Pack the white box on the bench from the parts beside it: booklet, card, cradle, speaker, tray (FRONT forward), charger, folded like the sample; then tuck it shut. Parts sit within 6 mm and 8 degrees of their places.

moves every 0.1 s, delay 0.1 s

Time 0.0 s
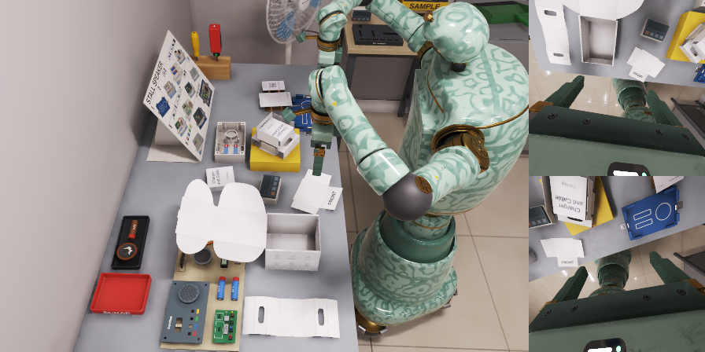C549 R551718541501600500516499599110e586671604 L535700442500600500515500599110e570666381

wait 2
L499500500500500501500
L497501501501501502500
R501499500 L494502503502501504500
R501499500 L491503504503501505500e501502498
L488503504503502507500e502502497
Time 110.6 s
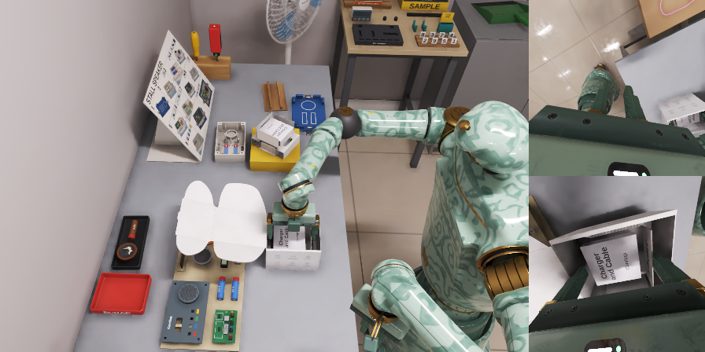C549 R522765424500600500600500496110e560711486 L558732340500600500425500567026e606688287

hold
R503503501500500499478
R503501500
hold
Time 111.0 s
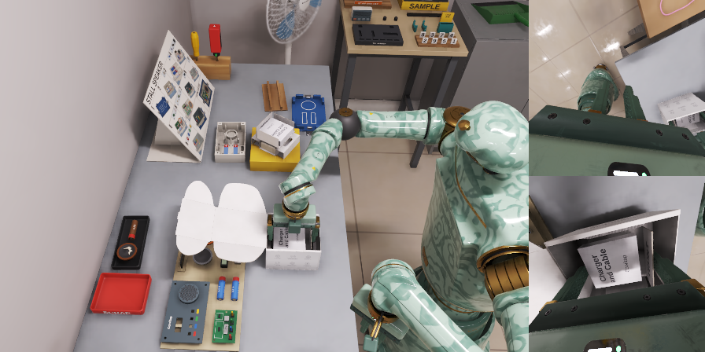C549 R523767424500600500600500496092e560712486 L557732340500600500425500567026e606688287

R502500500
hold
R501500500500498500500
R501500500500496500500
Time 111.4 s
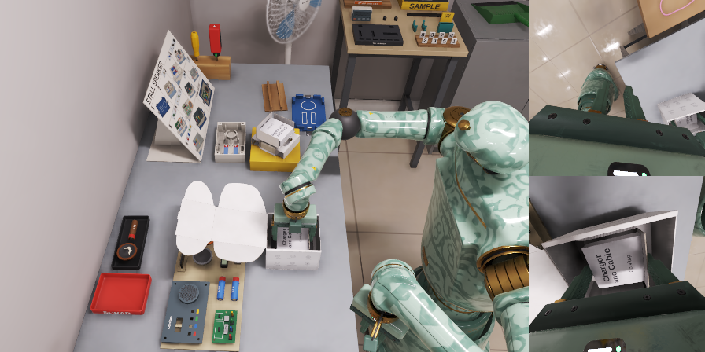C549 R523766424500600500600500497090e560712486 L558732340500600500425500567026e606688287

R501500500500495500500
R501500500500495500500
hold
R501500501500498501507
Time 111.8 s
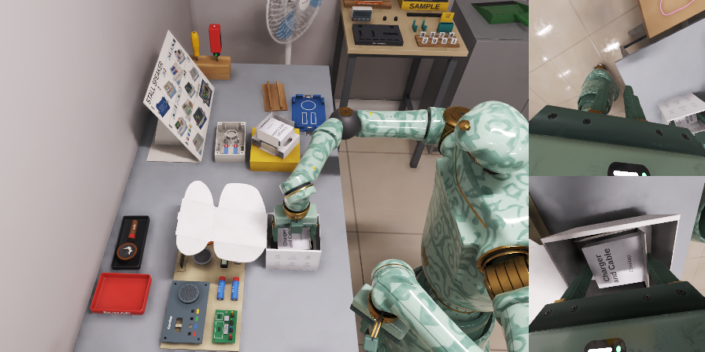C549 R524766424500600500600500503090e560712486 L558732340500600500425500567026e606688287

hold
hold
R500499500
hold
hold
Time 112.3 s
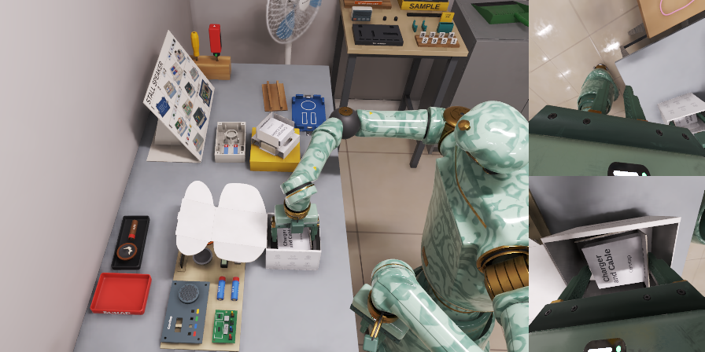C549 R524767424500600500600500504097e560712487 L558732340500600500425500567026e606688287

hold
hold
R501485500 L492501508507494493492
R501470500 L482502515515488487500
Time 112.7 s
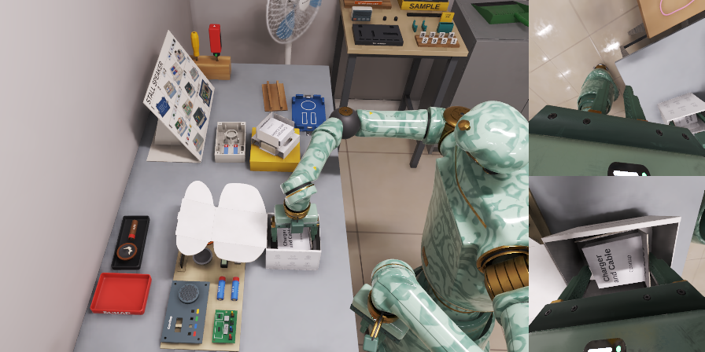C549 R524767424500600500600500504097e560712487 L558732340500600500425500567026e606688287

R500457501499501499500 L476502519518485484500
R498453503498503499500 L476502520519485483500
R494462509494507499500 L476501521520484483500
R490478516490512499460e502503521 L475501520520484483500
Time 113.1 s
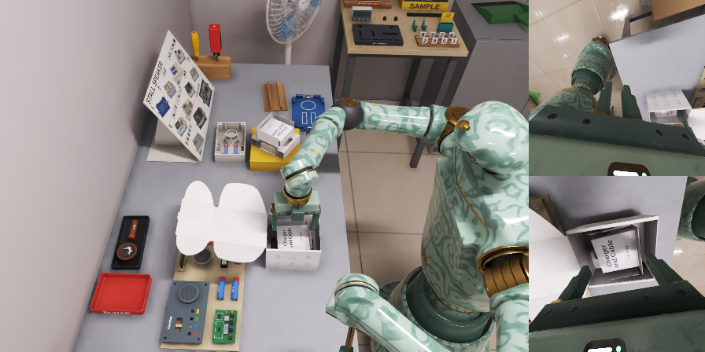C549 R523749425500600498600500501097e561700488 L548733349522593529413505549018e595689293

R487489519486518498460 L473500521520484483500
R487494519482522497460 L473500521520484483500
R486495519480524497460 L474499520520484483500
R484495522480524497463 L474498519520484483500
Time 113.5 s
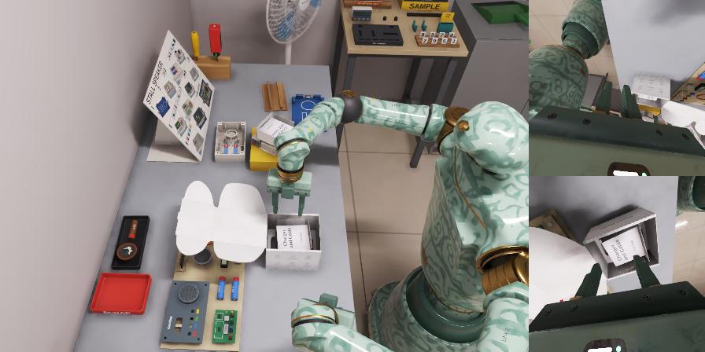C549 R518744431500598479598495479055e562706498 L538733356532577556407515533018e587693297

R482494523481523497500 L473498518519484483500
R481493525481524497500 L472499518518483483500
R482493524481523497500 L472499517514480483500
R482493524480523497500 L472499516511478482500e493513505
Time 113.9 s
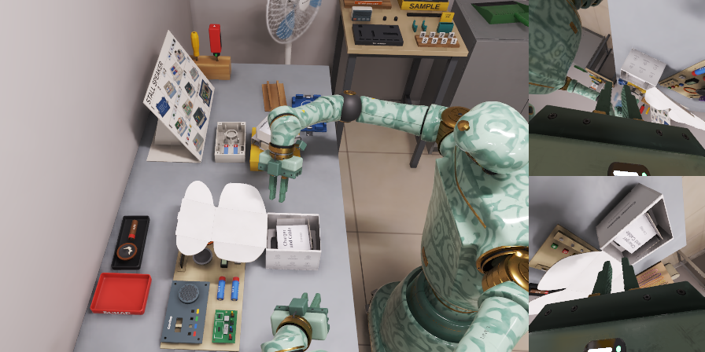C549 R511742441492588454584481450018e567716511 L526733364532549581407532518018e579701302

R483493522480523496500 L472499516510477481500e496511503
R484494521480523496500 L471500515510477481500e497511502
R484494520480522496500 L472500514509477481500
R484493521479522495500 L472501513509477482500
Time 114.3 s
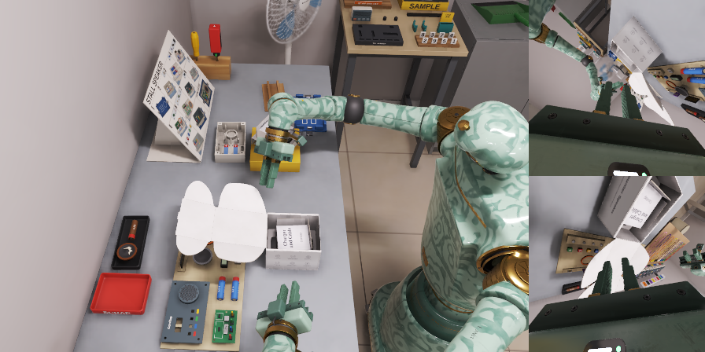C549 R503739450478573436562460433018e573727519 L514733371515530594417555496018e577706304

R483493521479522495500e515527506 L472501513509477482500
R483493522479523495500 L471501513510477481500
R483495521480523495500 L471500512510477481500
R484497520480522496500 L472502512509477481500
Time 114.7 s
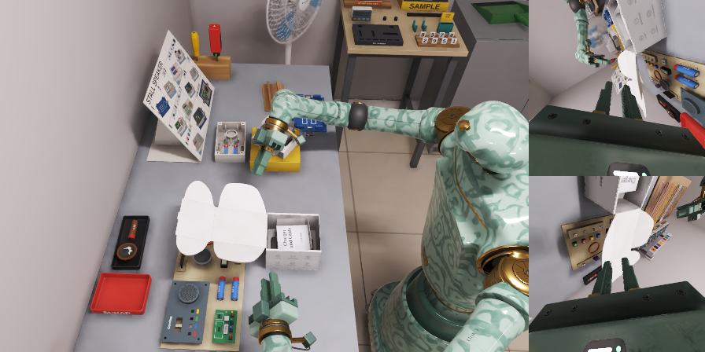C549 R496736459459554426536435433018e579738522 L502734376490516598439577481018e577710303

R486503517483519497500 L473503511509477482500
R488512514487515497500 L475505510509478482500
R490525506492508498500 L478510508508481484500
R492536500 L481516508506485488500
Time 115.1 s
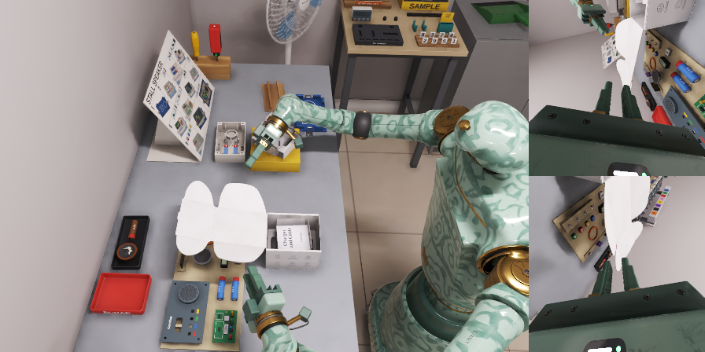C549 R490738467441539429514419444018e585747522 L491736381463510592469592477018e577713303

R494538497 L487526509503491494500
R496531496 L491535509
R499517497 L495535507
R500506499 L497530505
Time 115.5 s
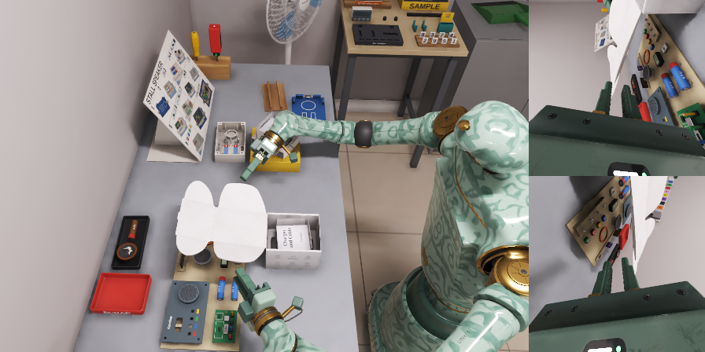C549 R487752466440537429512417446018e587754519 L484746385451510587482596479018e574720307

L499516503
R501499500
hold
L501499500
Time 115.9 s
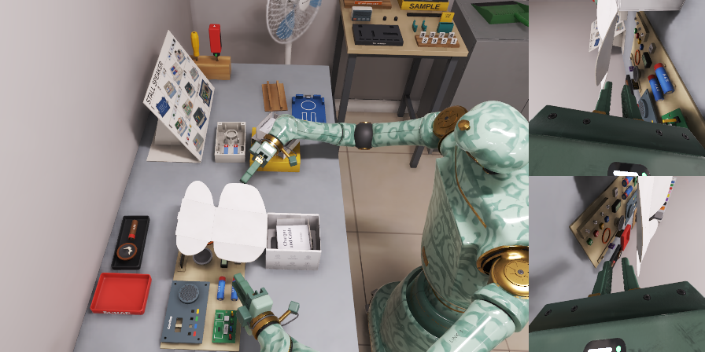C549 R487754466440537429512417446018e587754518 L483755386451510587482596479018e573726310

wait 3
R501498491497500500500 L498497506501500499500e496497504
R500497480493499499508 L496496515503500499508e493499509
R499499467487497499500 L498497528504500499500
R499500461482497500519 L500499536506501500520
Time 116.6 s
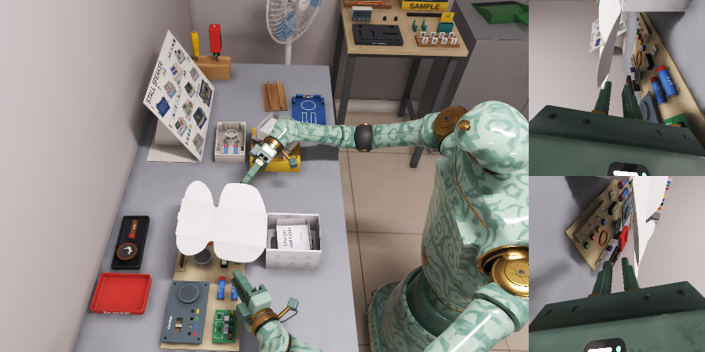C549 R487753462441534427512414450026e587756516 L482754389451508587483597481027e572725312

R500498463478497501500 L502495535508501500500
R501493471476496501515e501519465 L503491528510502500515
R502490472476494501500 L504488526512504500500
R502488472478493501500 L504487526512505500500
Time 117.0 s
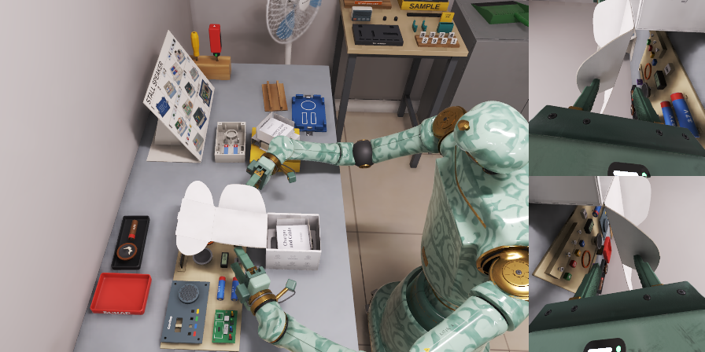C549 R486752446446507416515403483060e586764499 L483752404453497588483598494062e568732321

R502488476483493503500 L503487522510506501500
R503488483488493506500 L504488515508506505500
R506486490494492512500 L507486509504507512500
R509484495500492518500 L509485504500507518500
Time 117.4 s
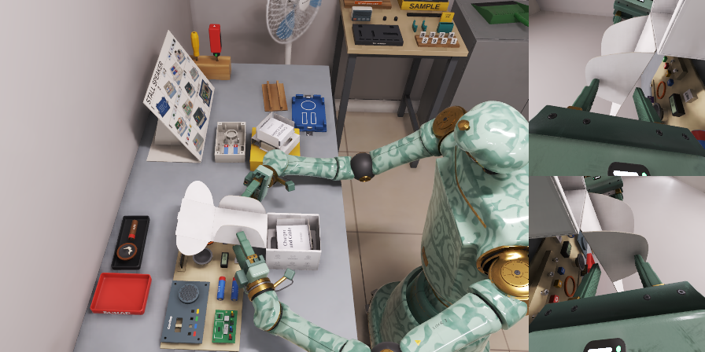C549 R487748438454486412520402505060e584765492 L484747412460485591481598508062e566735326

R512483498503492521500 L511484501498508522500
R513486499504492523500 L513486500497508523500
R513488500504493524500 L513488500497507524500
R513489500504494524500 L513489500498506524500
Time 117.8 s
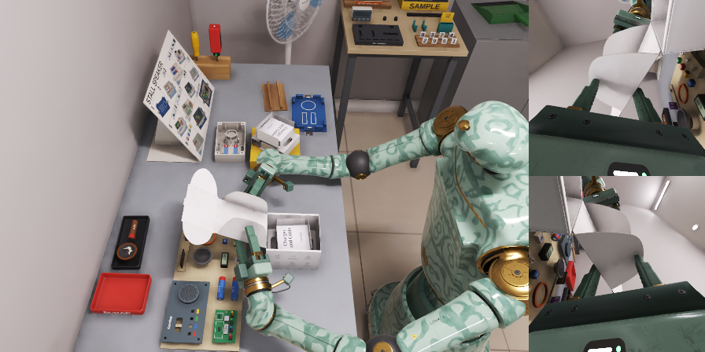C549 R491742436470477407546411507061e579760492 L488741413476477594455589510062e564735330

R514489500504495524500 L514489500498505524500e496496505
R515489500504496525500 L515490500498504525500e497494503
R516492499504497525500 L515491499499503525500e498496501
R516492499503497525494 L516493500498504525493
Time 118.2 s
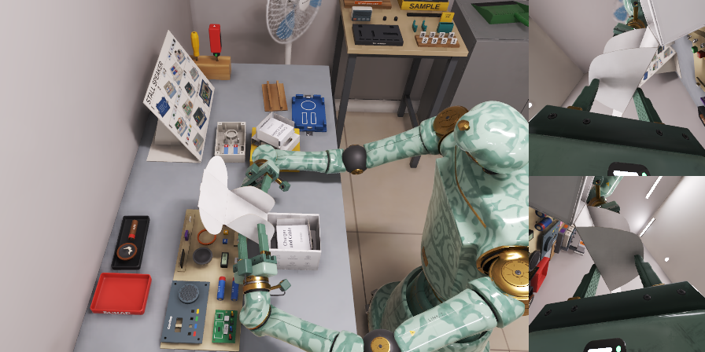C549 R497738436486475404573432507061e576756493 L494737413492475596427568512062e563733332

R516493500504496524500 L517493499497505524500
R516493500506495524495 L517493499496505524490
R517494500508494524500 L516494499495506524500
R516495499508494523500 L516496500494506524500
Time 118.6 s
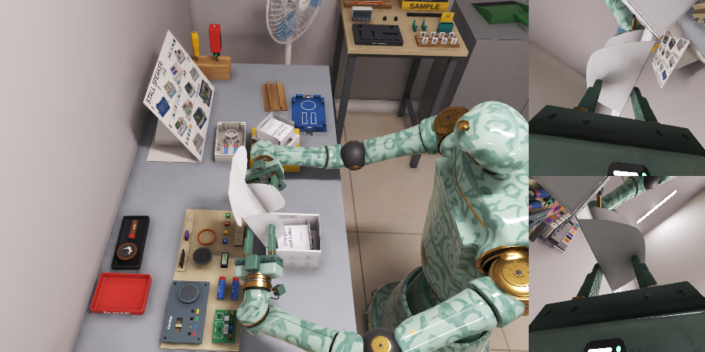C549 R503735436500479402592461508052e575753496 L500735412507479597409538515052e562731331

R515496500508495523500 L516497500493505523500
R516498499508496523496 L516498499493504523496
R518499499509497523500 L518499499492503523500
R519501499510498523500 L519501500491502524500e505485482
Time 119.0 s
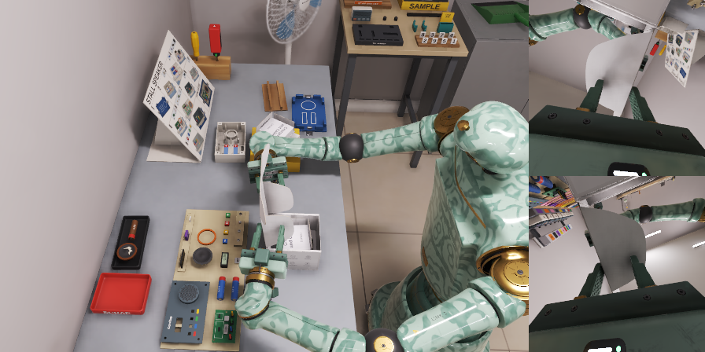C549 R509734436512493401599493512048e573749500 L507733412519492598402507519048e562727329

R518503500511498523500e507502513 L519502499491501524500e507485480
R518503500511499523500 L518504499491501523500e508487480
R517506500509501523500 L517507499492500523500e510491479
R516508500508501522500 L516507499493499523500
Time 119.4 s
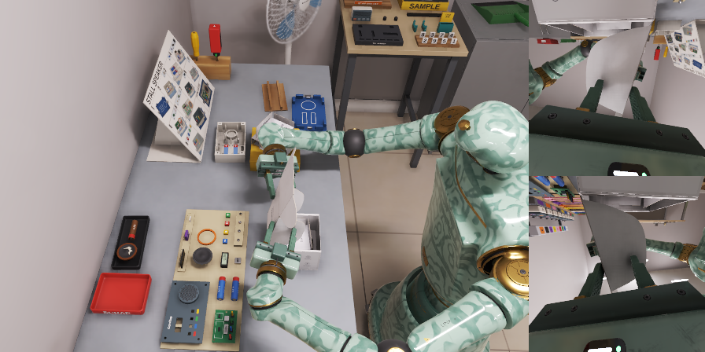C549 R517735435513513402596524516048e576750506 L514735412520512597406476522048e565721321

R514508501509497520500 L515507498493503520500
R511506502510492516500 L511507497492508516500
R507504503511486511500 L507506496490514512500
R506503503512482508500 L505503496488518509500
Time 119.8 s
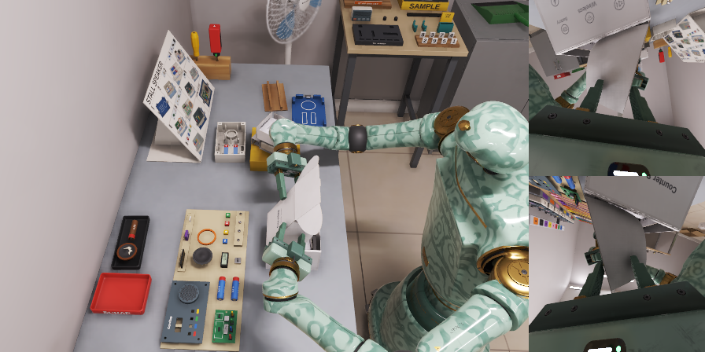C549 R523738436511529405584548525048e579750511 L520738411518528594418452530048e568718315

R507502504513481508500 L506502495487519508500
R508501505514482509506 L508502495486519510506
R509501505515482510500 L509502495486518511500
R509502505515483510507 L509502496486517511514
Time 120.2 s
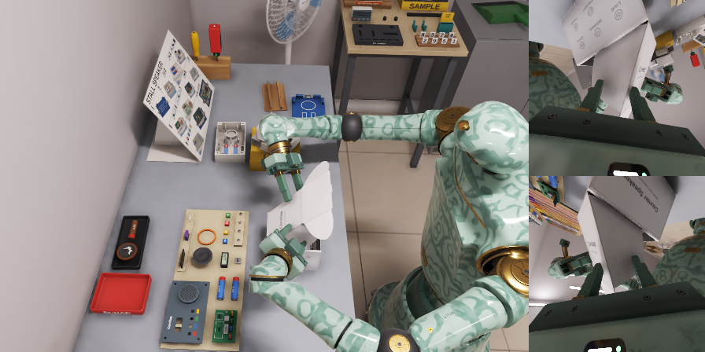C549 R525740437530548418567550554054e571736510 L522739409537548580437450559048e562710324

R509503504515485511500 L509503495486515512500
R509503503514487511500 L508503496487513512500
R508502503511490509500 L507503496490510509500
R505502503507494506500 L505502497493506506500
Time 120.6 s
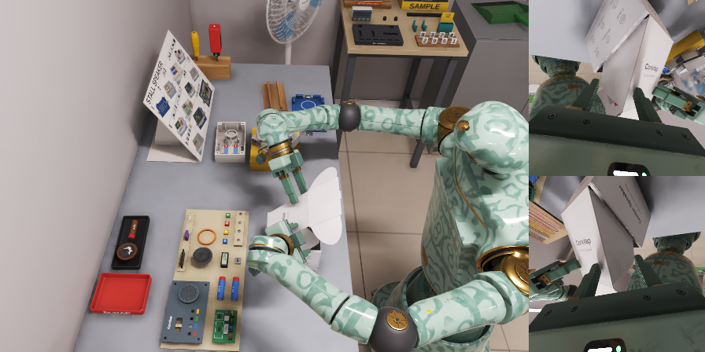C549 R529741439538569438545545577061e567724509 L526741407542568560461455580062e560701330

L503501498e501491501
L502500500499501501500
R501499500
hold
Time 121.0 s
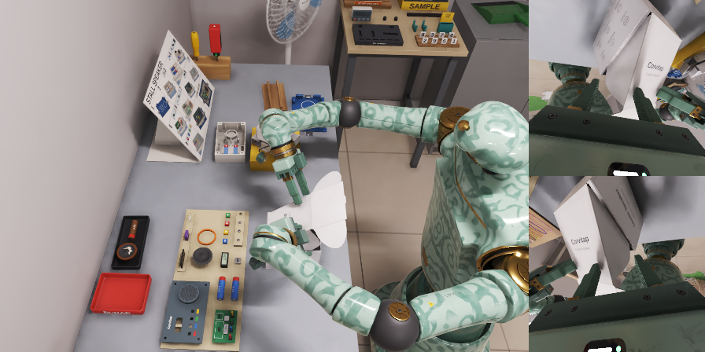C549 R530742440538574445538542582061e567721509 L527741406541574553468458585062e560698331

hold
R502501500502499502500 L502500499499501502500
R505503501504497506500 L505502499497503506500
R508506501507494511500 L508505498493505511500
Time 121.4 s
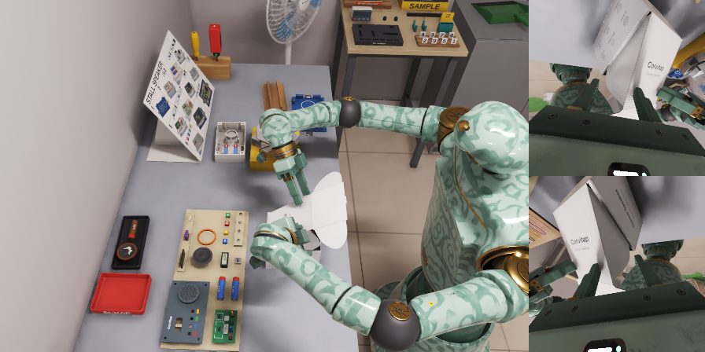C549 R530742440537576446537541583061e567721509 L527742406540576551470458586062e561697331

R511509502511493514500 L512508498490507515500
R512511502513492517500 L513511497488508518500
R513514502515492518500e502496506 L513514496487508519500
R512515503515494518500e502496505 L512515496486507519500
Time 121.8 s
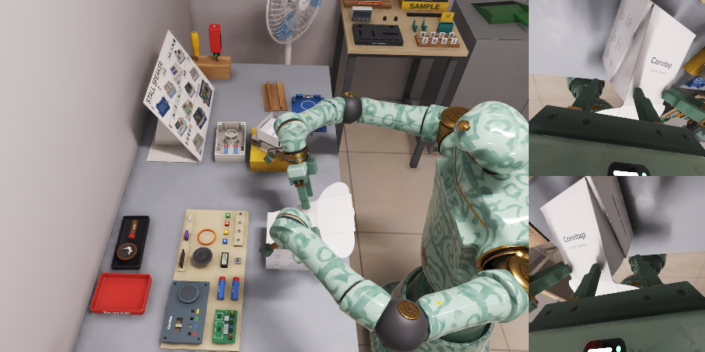C549 R535747441523590463519533592061e568719512 L531746405526590536488467593062e562692329

R511516503516495518500e501495502 L511516496485505519500
R510516503517496517500 L510516497484504518500
R509517502517497516500 L508517497484503517500
R505514501512498513500 L505514498489502514500
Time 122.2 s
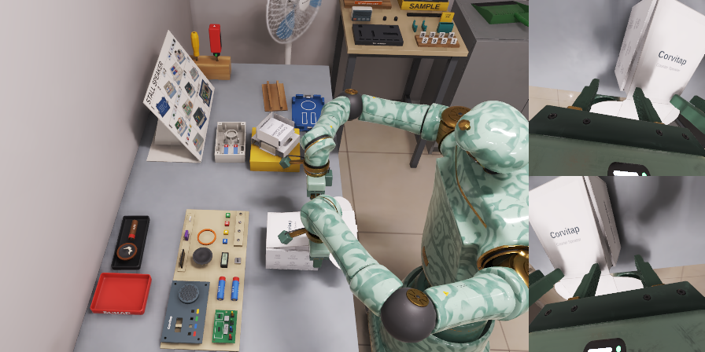C549 R539755442498599489505511599061e568716513 L536754404499599511502489599062e564683332

R502511501506499509500 L503510499495501510500
R501506500502500506500 L502506499499500506500
R501503500 L501503500500500503500
R501499500500500500500 L500500500499500500500
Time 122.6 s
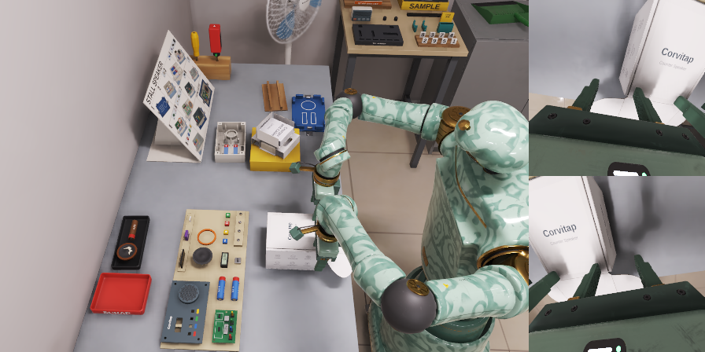C549 R540758442488599495504505600061e568716513 L537757404488599507503494600062e564682333

R502496499501500497500 L502497500498500496500
R507493499502500494500 L507494500497500494500
R514491499503500494500 L513491499497500494500
R525494499 L525494499498500497500
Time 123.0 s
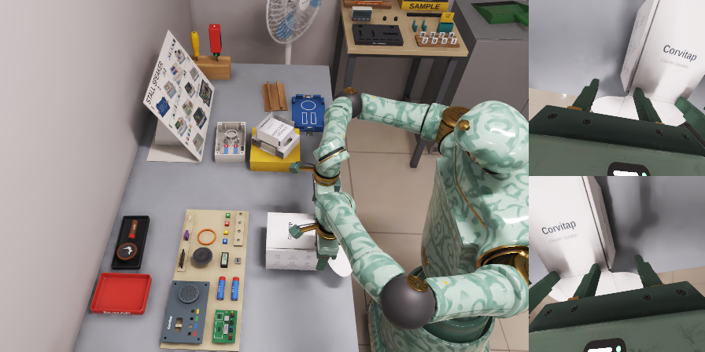C549 R542756442494600497504503600061e567714512 L538755404494600504503497600062e564681335

R534500499500500500500 L534500499500500501500
R535509500497499503500e506517511 L535509499503501504500
R530516499494499506500 L530515499507501505500
R517515498486498505500 L518514501515502503500
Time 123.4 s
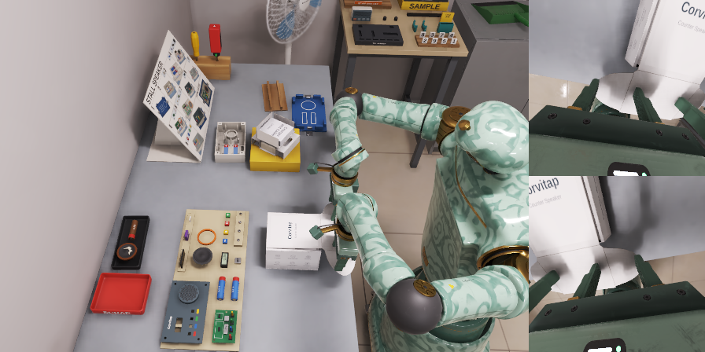C549 R556759442490599494503507600061e569719515 L552758403490599507504493600062e566681330

R506510497478497503500 L507509503522503502500
R500508497474496502500 L501507504526504501500
R498508497474495502500 L499507504526504501500
R498508497474495503500 L499508504526505501500
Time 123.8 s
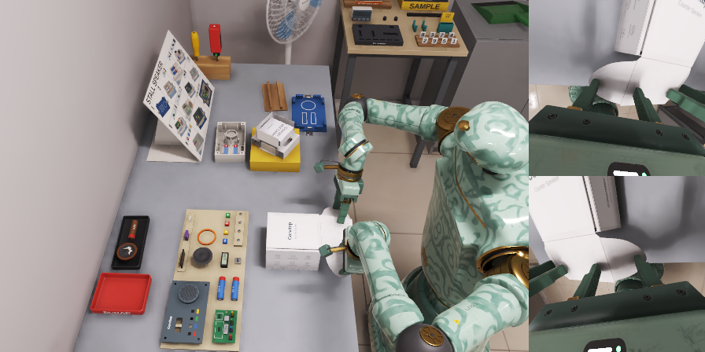C549 R557762440488591460497540592061e582734528 L554762404490591541510460591062e571695312

R498508497474495504500e545536522 L499507505526505501500
R498508494475495505500 L499507507526506502500
R497508491476494506500 L498507510525506505500
R495508487482492509500 L496507513519507508500
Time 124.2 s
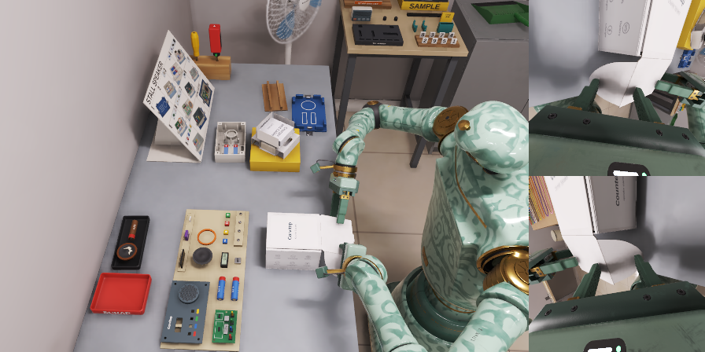C549 R556765438487573433488566574061e596745534 L553765407492573568517434573062e578707302

R493508486489492511500 L494507514512508510500
R494506489495494510500 L495505511506507509500
R497504494498496507500 L497504507502505506500e496503503
R499501498 L500501503500502503500e497498503
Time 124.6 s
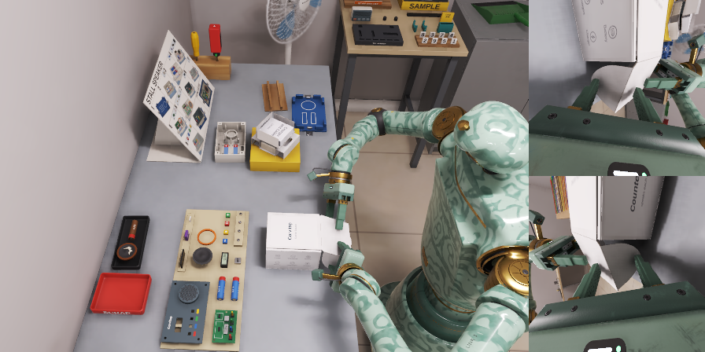C549 R554768433486560421472574561061e602752534 L551767411492560580533426559062e579716301

Le499498501
hold
hold
hold
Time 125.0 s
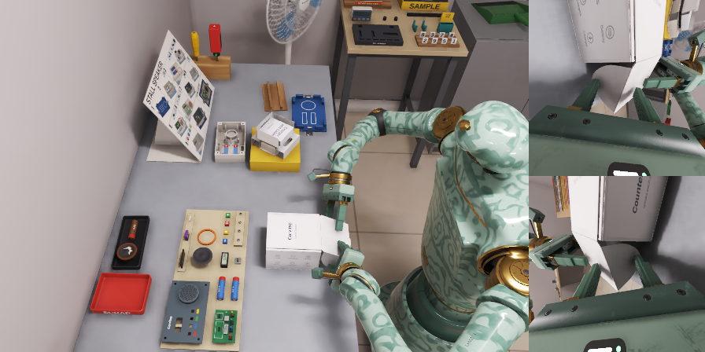C549 R554769433485560421470573561061e602752534 L551768412491560579534427559062e579715302

hold
hold
R500500501500499501500 L499501499501500503500
R500500502500499503500 L498502498501500506500
R499500501500500503500 L498502499500500508500
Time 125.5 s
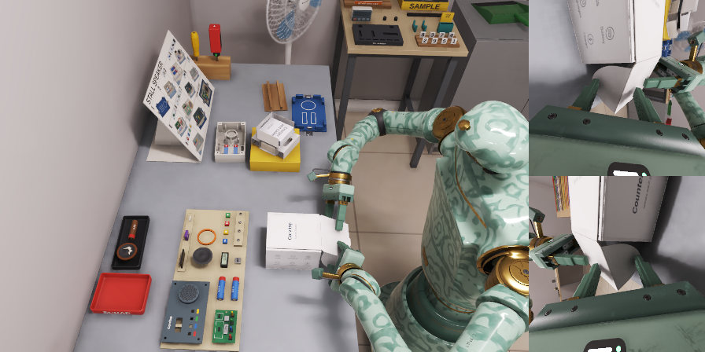C549 R554769433485560421469573561061e602752534 L551768412490559580536427558062e579716301

R499500500501501504500 L498502500500500508500
R498501500501500505500 L497502500500500507500
R498502500500500506500 L497502499500500506500
R498502500500500505500 L498501500500500506500
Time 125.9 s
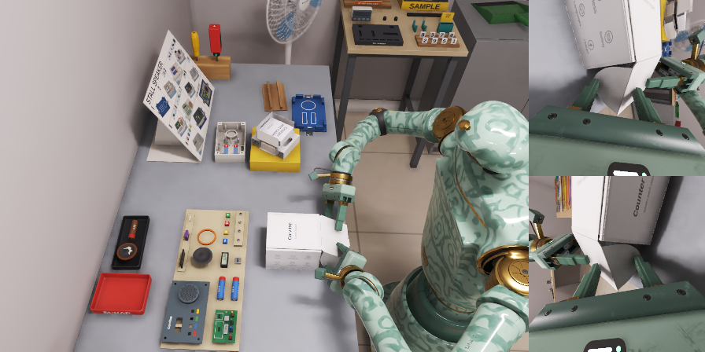C549 R553769433481559422464570562061e603752534 L550769411484558580544432558062e580717301

R499501500500500505500 L498501501501500505500
R499501500500500504500 L499500501501500504500
R499501500500500503500 L499500500500500503500
R499500500500500502500 L499500500500500502500
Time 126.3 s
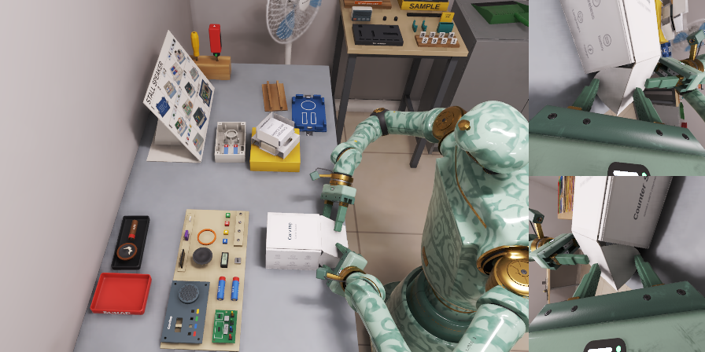C549 R552770433477558422460568562061e605753535 L549770412480556580549435558062e581719300

R500500499500500502500 L499501500500500502500
R499500499500500503500 L499501501500500503500
R499501499500500503500 L500500500500500503500
R499501500500500504500 L499500499500500504500
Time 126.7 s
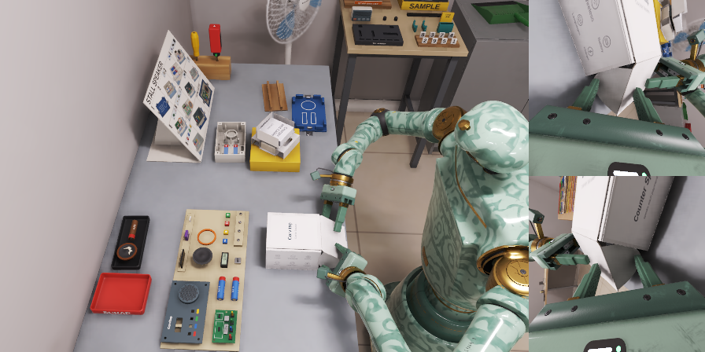C549 R551770433475557422457566562061e605753535 L548770412478555580551437558062e581721300

R499501502501500504500 L498501499500500504500
hold
R500500501500500501500 L500500499
hold
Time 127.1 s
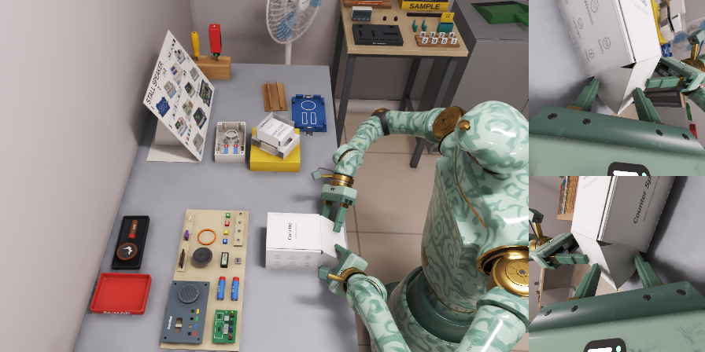C549 R551770434473557422455564562061e606753535 L548770411476554580553438558062e582722300

hold
hold
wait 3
R500499501508495496500 L503493491
R500499503515491493500 L505486480500499500460
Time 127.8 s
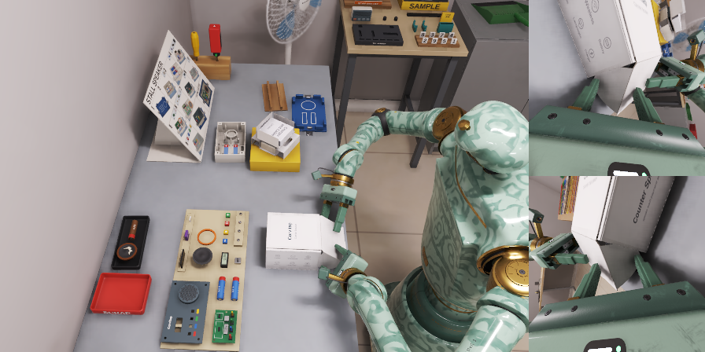C549 R551771434474557422455564562061e604752535 L548770411476554580553438558062e583721299

R500498503517497497500 L496483473497497497460e513472486
R500500504517505504500 L484484473493494492460
R498502505517507508500 L468488478489490487500
R495503504517505508500 L457494485486488484500
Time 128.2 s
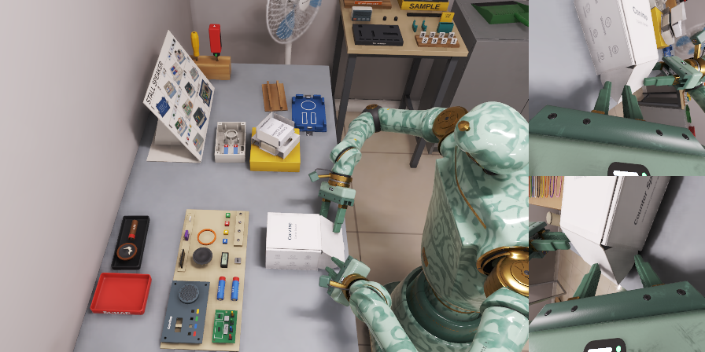C549 R551771435477573436454550574061e596747533 L545764401475559577548439563007e587712295

R491506502517499508500e475477491 L451499492485487482500
R489508502517494507500e474470492 L450502498485487482500
R491507502513494505500e480475493 L450503502485487483500
R494504502509496503500e487485494 L451504503484487484500
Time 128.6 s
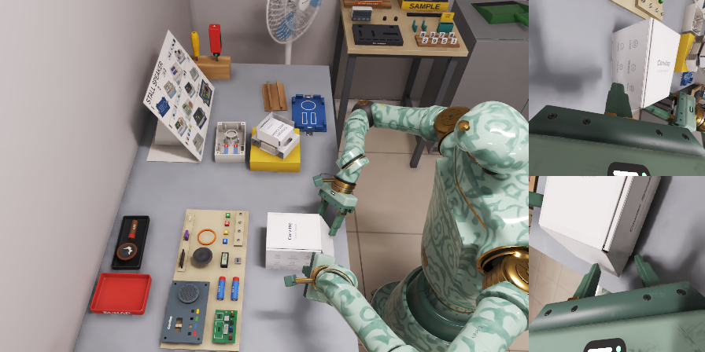C549 R547774437468584457449523583061e584736529 L523763397481581556516446583000e571702310

Re493493497 L451504503484486484500
R500500500 L452503504485486484500
L458504509486488485500
R500499500 L465504517488490487500
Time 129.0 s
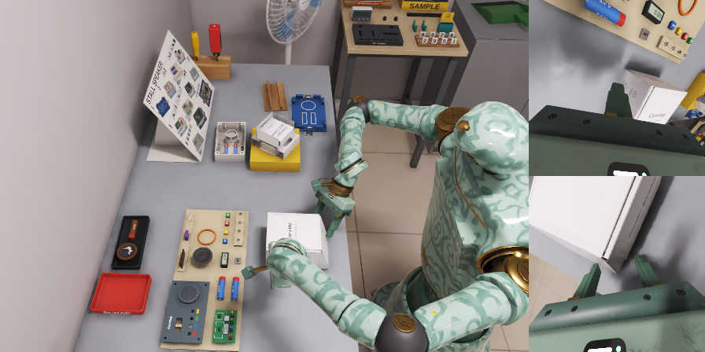C549 R546775437467586461446517583061e582735528 L506765399492593537491462592000e561699329

L480504531492493493500
L493505543
L501506543
L503504538
